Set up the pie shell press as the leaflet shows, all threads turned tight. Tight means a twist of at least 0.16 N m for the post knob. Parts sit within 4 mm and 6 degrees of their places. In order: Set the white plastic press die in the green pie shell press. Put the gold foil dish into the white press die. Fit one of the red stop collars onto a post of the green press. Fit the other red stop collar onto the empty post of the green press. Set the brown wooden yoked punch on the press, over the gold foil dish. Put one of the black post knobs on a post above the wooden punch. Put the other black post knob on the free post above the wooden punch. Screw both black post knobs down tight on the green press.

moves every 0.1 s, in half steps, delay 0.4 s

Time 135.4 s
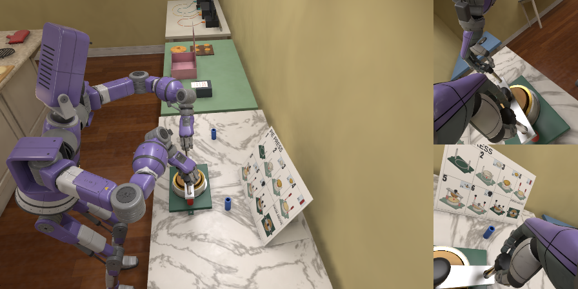C541 R469722451500600500595500470032t514522624i521570625m504570625r487564622e430675381 L462722502499600500487500599032t515476624i521429625m503429626r488436622e401677571

R499500498502408499500 L502498499498408501500
R499500498502406499500 L503500498498404501500
R499500498501404502500 L505498497499402498500
R501500497501404502500 L503500498502402499500
R502500499503404501500 L504500499500402500500e558500443
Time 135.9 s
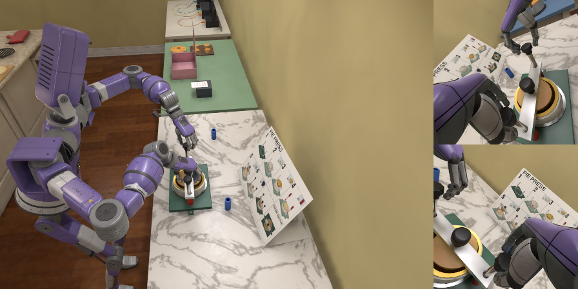C541 R468721450500600499587501550041t515519624i521575625m504575625r487575622e420676366 L462722502499600501418499557043t515481624i521424625m504423626r487424622e396673575

R502498499502402499500t500506500i500495500m500495500r500494500 L503500501500400500500t500495500i500505500m500506499r500505500
R502500499500394500500 L503500501501394502500e565500421
R500500500500412500500i500495500m500495500r500494500 L502500499501414502500i500505500m500506500r500505500e552494430
R500498500503452501500t500504500i500495500m500495500r500494500 L502500499503452501500t500497500i500505500m500505500r500506500
Rt500499500i500495500m500495500 L498500501t500497500i500505500m500505500r500505500
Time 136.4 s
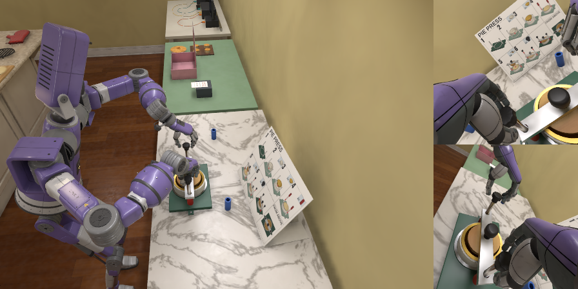C541 R468722450500600499529501596042t515518624i521575625m504575625r487576622e420677366 L462722501500600499401500484043t515482624i521425625m504424626r487423622e406674567

Rt500504499i499497499m501500500r500496500 Lt500501500i499500500m500501500r500505500
R500500500497500499500t501509498i499495498m501500499 Lt500496499i499502499m500501499r500504500
Rt501514497i499494498m500499499 Lt500491498i499505498m500502498
Rt501512498m500497499 Lt500488497i500507498m500504498
R498500501500524500500i500492499m500496499r500499500 L497502499498522501500t500490498m500504499
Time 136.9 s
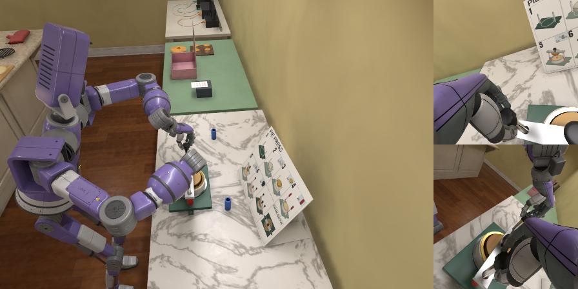C541 R468721450500600501473499596031t515523624i521569626m504568626r487566622e427679375 L463721502501600500426500433031t515477624i522431626m504431626r488433622e415674555

R498500501500566500500m500495499 L497502499498564501500t500490498i500508498
R498500501500596500500i500492498m500496499e460482442 L497500499500594500500e445492572
R499500503500602500500t501512497 L496500501500602500500
R501500502502598499500 L496502501500598500500m500505499
R501502502502596499500 L498502501500596500500e446496552
